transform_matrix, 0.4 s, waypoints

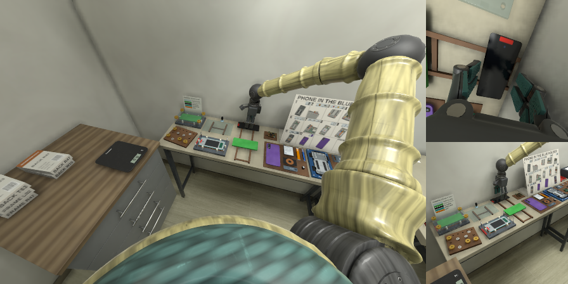R 784 -522 53, 7 -5 -100, 81 -58 9, 73. Base. Head -19 46. Camera 127 -27 665, 66 -23 -72, -33 -95 0
matrix: 0.581 0.811 0.070 0.784 0.814 -0.579 -0.050 -0.522 0.000 0.086 -0.996 0.053; gripper: 0.073
base: 0.000 0.000 0.000
head: -0.331 0.802

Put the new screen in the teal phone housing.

matrix: 0.581 0.811 0.070 0.786 0.814 -0.579 -0.050 -0.519 0.000 0.086 -0.996 0.019
head: -0.329 0.802
